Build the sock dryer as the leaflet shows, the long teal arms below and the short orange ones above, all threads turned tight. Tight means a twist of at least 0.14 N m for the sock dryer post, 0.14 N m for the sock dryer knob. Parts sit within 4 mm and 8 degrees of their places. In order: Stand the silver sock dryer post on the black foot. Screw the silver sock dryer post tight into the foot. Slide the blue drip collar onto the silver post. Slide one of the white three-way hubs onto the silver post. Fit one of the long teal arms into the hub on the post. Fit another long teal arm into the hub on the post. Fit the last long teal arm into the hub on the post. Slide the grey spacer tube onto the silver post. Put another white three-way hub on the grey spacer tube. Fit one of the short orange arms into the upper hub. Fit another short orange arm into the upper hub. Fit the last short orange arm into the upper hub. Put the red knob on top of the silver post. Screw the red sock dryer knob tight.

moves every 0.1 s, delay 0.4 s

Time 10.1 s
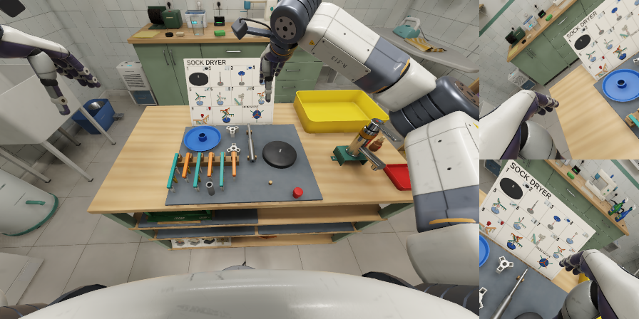C551 R521564374500600500497500600096t515488623i521606624m504606625r487607622l472604602e592546315 L407549338500600500503500400096t515512623i521394624m504394625r487393622l472396602e363549263

hold
R500497500 L500497500
R500490500e500491500 L500490500e500491500
R500481500e500482500 L500482500e500482500
R500475500e500476500 L500476500e500476500
R500475499e500476500 L500475499e500476501
R500478500e500477500 L500477500e500477500
R500484500e501481500 L500483500e499480498
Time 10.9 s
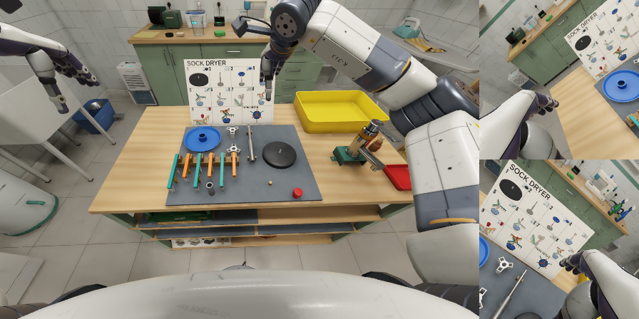C551 R521563374500600500497500600096t515488623i521606624m504606625r487607622l472604602e592545315 L407549338500600500503500400096t515512623i521394624m504394625r487393622l472396602e363548263

R500493500 L500492500e500489499
Le500498500
hold
hold
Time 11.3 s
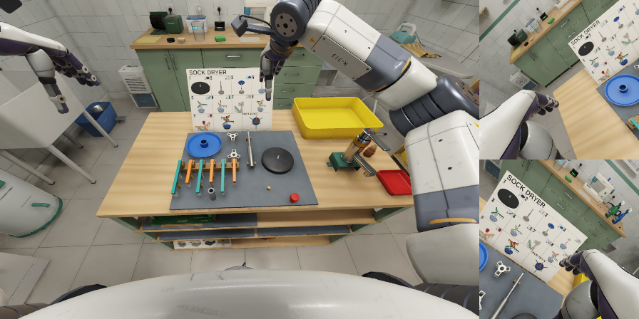C551 R521564374500600500497500600096t515488623i521606624m504606625r487607622l472604602e592546315 L407549338500600500503500400096t515512623i521394624m504394625r487393622l472396602e363549263

hold
hold
B500500495
B500500481
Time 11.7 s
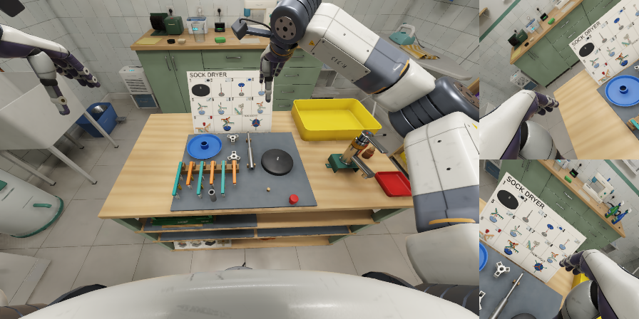C551 R521564374500600500497500600096t515488623i521606624m504606625r487607622l472604602e592546315 L407549338500600500503500400096t515512623i521394624m504394625r487393622l472396602e363549263

B500500463
B500500451
B500500451
B500500462
B500500481
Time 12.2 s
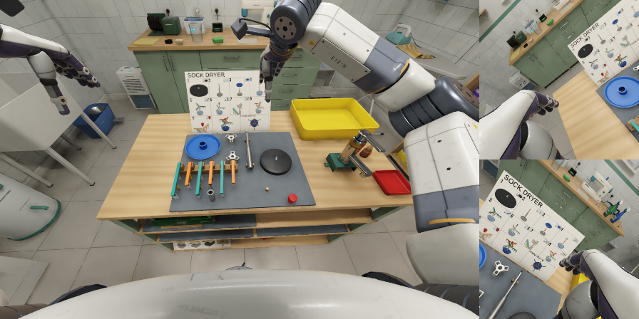C551 R521564374500600500497500600096t515488623i521606624m504606625r487607622l472604602e594546313 L407549338500600500503500400096t515512623i521394624m504394625r487393622l472396602e365549266

hold
hold
hold
hold
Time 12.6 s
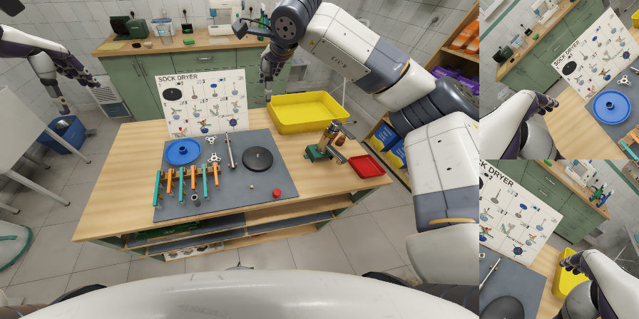C551 R521564374500600500497500600096t515488623i521606624m504606625r487607622l472604602e591546314 L407549338500600500503500400096t515512623i521394624m504394625r487393622l472396602e362549263

R502500501
hold
hold
hold
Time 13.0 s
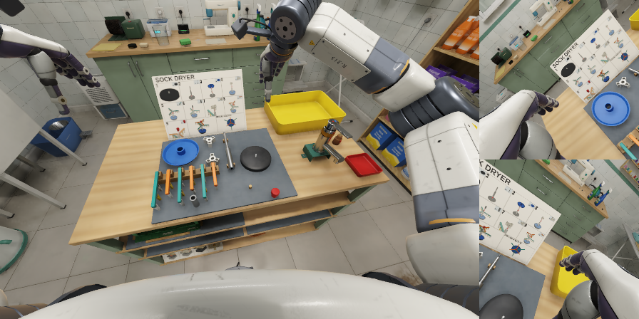C551 R521564374500600500497500600096t515488623i521606624m504606625r487607622l472604602e592546315 L407549338500600500503500400096t515512623i521394624m504394625r487393622l472396602e364549263

hold
R498501499499500502500
R495503498498499504500
R491505496497499507500e502501499
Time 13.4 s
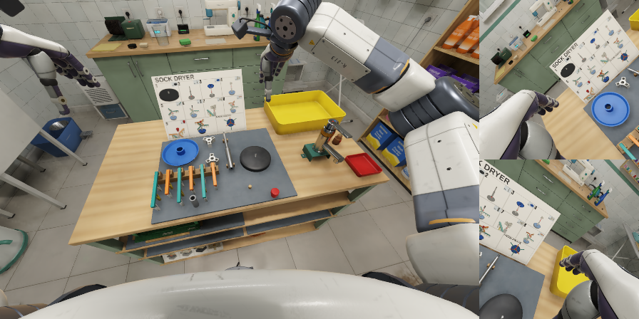C551 R521564374500600500497500600096t515488623i521606624m504606625r487607622l472604602e592546315 L407549338500600500503500400096t515512623i521394624m504394625r487393622l472396602e363549263

R488505495496498509500e504500498
R484505493494498512500e504501498
R481505490493498514500e503504499
R479505488491499517500e505506498
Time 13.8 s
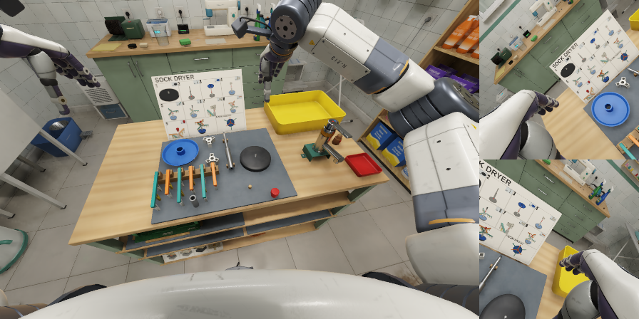C551 R519565373496600498496502600096t515488623i521606624m504606625r487607622l472604602e592547315 L407549338500600500503500400096t515512623i521394624m504394625r487393622l472396602e363549263

R476503486490499520500e505506498
R474502485488500522500e508507496
R473498483486501525500e508506496
R472493482483502527500e506507497
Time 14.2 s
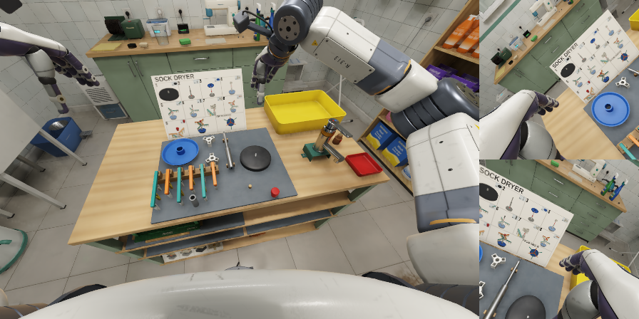C551 R512567370479597489493509599096t515488623i521606624m504606625r487607622l472604602e594548314 L407549338500600500503500400096t515512623i521394624m504394625r487393622l472396602e363549263

R472487481480503529500e508508497
R474481482478504531500e508508496
R477475485475506533500e509509495
R481470489472508534500e510510494
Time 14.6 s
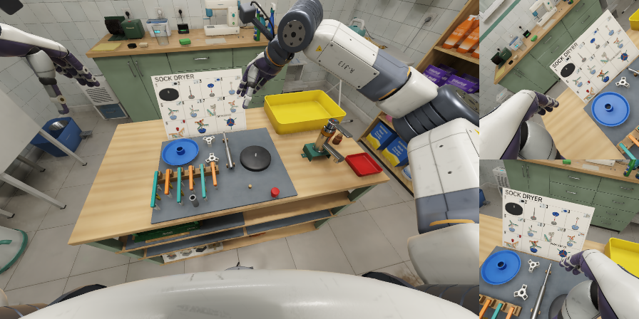C551 R500566362449582473488524596096t515488623i521606624m504606625r487607622l472604602e596550313 L407549338500600500503500400096t515512623i521394624m504394625r487393622l472396602e363548263

R487465495469510535500e511510493
R493461501467511536500e511508493
R501459509464513536500e510511493
R509460519461514536500e511511492
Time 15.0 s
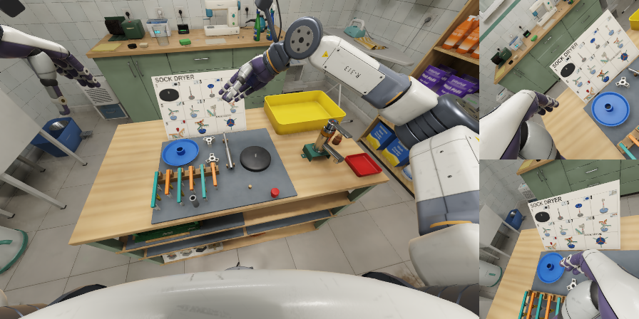C551 R488556355419541458478546586096t515488623i521606624m504606625r487607622l472604602e600554311 L407549338500600500503500400096t515512623i521394624m504394625r487393622l472396602e363549263

R518464529458515537500e509510493
R527472539456517537500e510510492
R535481546455518536500e511509491
R543491551454518535500e509509492
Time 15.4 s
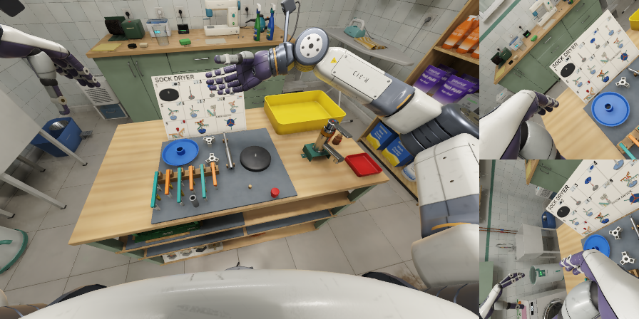C551 R486538357408477469462568563096t515488623i521606624m504606625r487607622l472604602e604557308 L407549338500600500503500400096t515512623i521394624m504394625r487393622l472396602e363549263

R551501555454519535500e510509491
R558510556455521535500
R563519554456524534500e508504493
R565524549459525531500e507502494
